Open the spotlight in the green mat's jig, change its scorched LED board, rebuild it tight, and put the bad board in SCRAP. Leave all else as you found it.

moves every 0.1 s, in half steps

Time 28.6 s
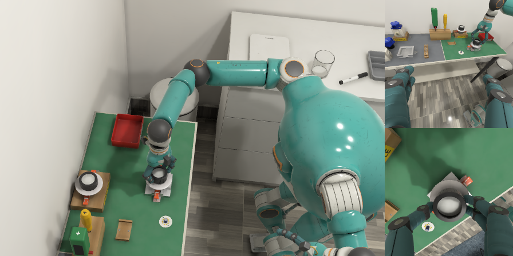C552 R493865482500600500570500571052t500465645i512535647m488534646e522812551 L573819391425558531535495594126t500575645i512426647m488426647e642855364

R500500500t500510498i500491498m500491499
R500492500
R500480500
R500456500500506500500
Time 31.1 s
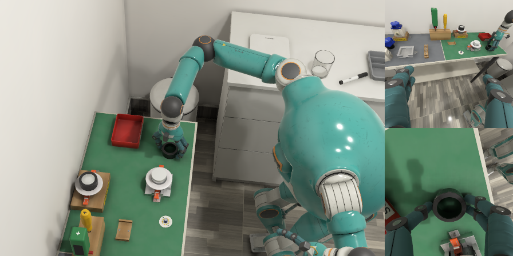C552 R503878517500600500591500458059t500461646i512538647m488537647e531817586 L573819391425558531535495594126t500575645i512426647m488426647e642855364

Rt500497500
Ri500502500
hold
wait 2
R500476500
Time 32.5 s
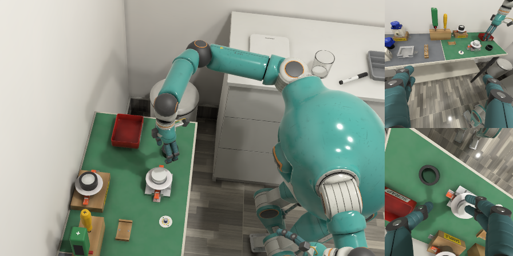C552 R497853496500600501542500409060t500461646i512538647m488538647e524806567 L573819391425558531535495594126t500575645i512426647m488426647e642855364

R480478415498568499500i500501500m500501500
R483512430500562500500e494500431
R487550452500554500500e497516455
R492568477499538502500
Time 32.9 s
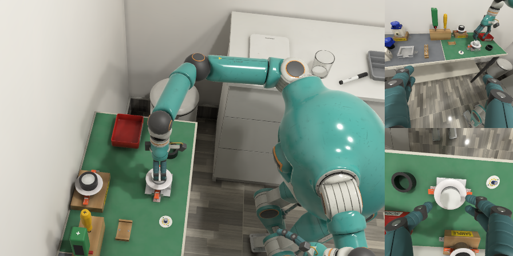C552 R494858483501600501500501400062t500460646i512539647m488539647e522806552 L573819391425558531535495594126t500575645i512426647m488426647e642855364

R497566494499522502500
R500550500499512502500
R500526500t500504500i500496500m500496500
R499510502t500512500i500488500m500488500
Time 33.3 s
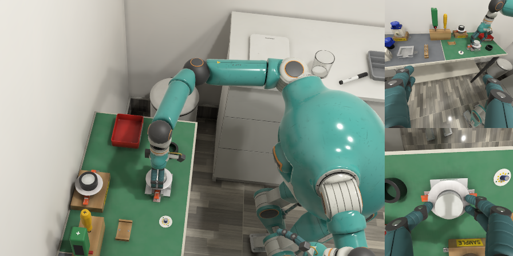C552 R494867483500600500492500400058t500462646i512537647m488537647e522812552 L573819391425558531535495594126t500575645i512426647m488426647e642855364

Rt500512500i500488500m500488500
R502500501t500504500i500497500m500497500
Rt500503499i500498499m500498499
Rt500507498i500495499m500496499
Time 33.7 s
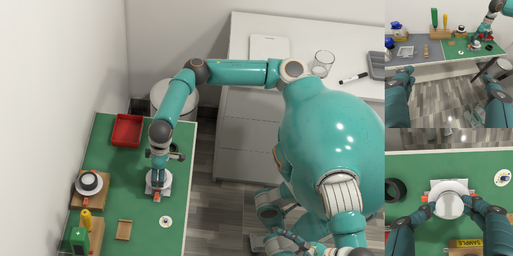C552 R494867483499600500492500400045t500469646i512531647m488531647e522812552 L573819391425558531535495594126t500575645i512426647m488426647e642855364

Ri500494499m500495499
Rt500508498i500493499m500494499
hold
Rm500494499
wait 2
R500492500
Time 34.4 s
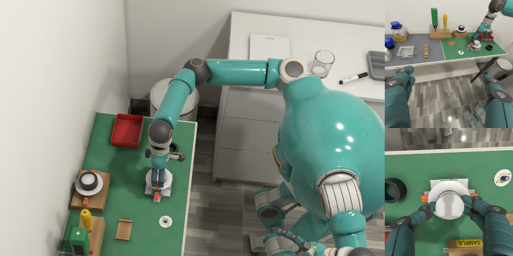C552 R494867483500600500492500400044t500470645i512531647m488530646e522812552 L573819391425558531535495594126t500575645i512426647m488426647e642855364

R500480500
R500458500
R494442503
R466452518
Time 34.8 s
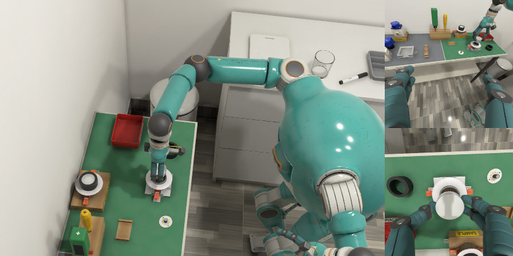C552 R492858483499600500492500400044t500470645i512531647m488530646e522808552 L573819391425558531535495594126t500575645i512426647m488426647e642855364

R437476532
R421496542
R418510543
R421524542500498500500e499502484
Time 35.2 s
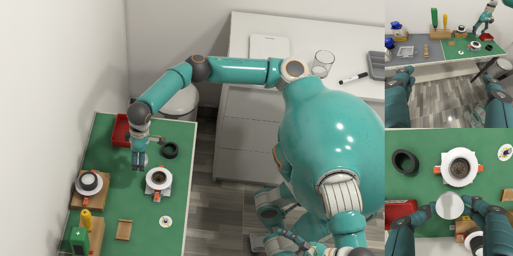C552 R475857492500600500492500400044t500470645i512531647m488530646e522807551 L573819391425558531535495594126t500575645i512426647m488426647e642855364

R427536539
R450558526500500500500
R478578511
R494572503
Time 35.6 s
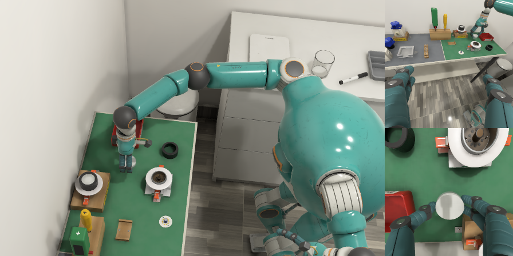C552 R467871497501600500493500400044t500470645i512531647m488530646e522812547 L573819391425558531535495594126t500575645i512426647m488426647e642855364

R500548500
R501528498
R501516498t500506499i500495499m500496499
R498506499t500502500i500498500m500499500
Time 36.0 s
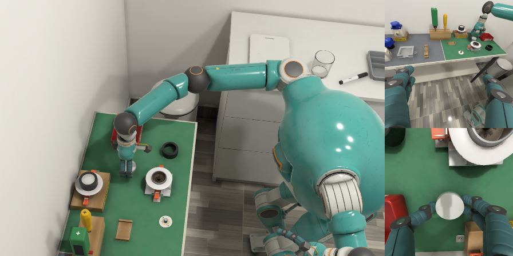C552 R467877497500600500493500400044t500469645i512531647m488530646e522816547 L573819391425558531535495594126t500575645i512426647m488426647e642855364

R500502500t500499500i500501500m500501500
Rt500498500i500502500m500502500
Rt500497500i500504500m500503500
Rt500496500i500504500m500505500
